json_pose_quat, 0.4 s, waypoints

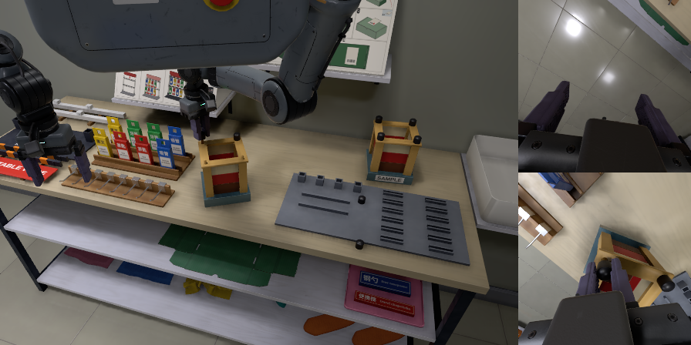R 423 19 973, 0 0 -100, 59 -81 0, 21. L 150 320 1050, 0 0 -100, 0 -100 0, 94. Base. Camera -544 -45 1555, 79 -9 -61, -12 -99 -1
{"right": {"position": [0.423, 0.019, 0.973], "rotation": [0.000, 0.950, 0.312, -0.001], "gripper": 0.021}, "left": {"position": [0.150, 0.320, 1.050], "rotation": [0.000, 1.000, 0.000, 0.000], "gripper": 0.094}, "base": [0.000, 0.000, 0.000]}

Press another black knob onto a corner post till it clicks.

{"right": {"position": [0.424, 0.019, 0.968], "rotation": [-0.001, 0.950, 0.312, -0.001], "gripper": 0.000}}
